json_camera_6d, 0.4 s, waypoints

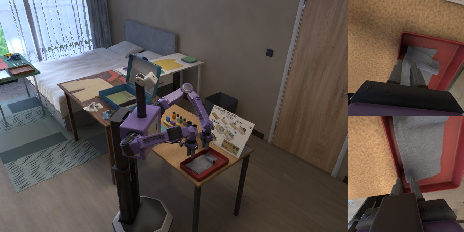R 126 296 2042, -1 86 51, 65 39 -65, 24. L 247 243 2130, 0 86 51, 64 39 -66, 24. Base. Camera 2207, 1 -86 -51
{"right": {"position": [0.126, 0.296, 2.042], "rotation": [0.763, -0.323, 0.560, 0.646, 0.394, -0.653], "gripper": 0.024}, "left": {"position": [0.247, 0.243, 2.130], "rotation": [0.764, -0.327, 0.556, 0.645, 0.392, -0.656], "gripper": 0.024}, "base": [0.000, 0.000, 0.000]}

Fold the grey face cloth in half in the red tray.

{"right": {"position": [0.120, 0.295, 2.036], "rotation": [0.763, -0.323, 0.560, 0.646, 0.394, -0.653], "gripper": 0.024}, "left": {"position": [0.246, 0.254, 2.117], "rotation": [0.764, -0.327, 0.556, 0.645, 0.393, -0.656], "gripper": 0.024}, "base": [0.000, 0.000, 0.000]}
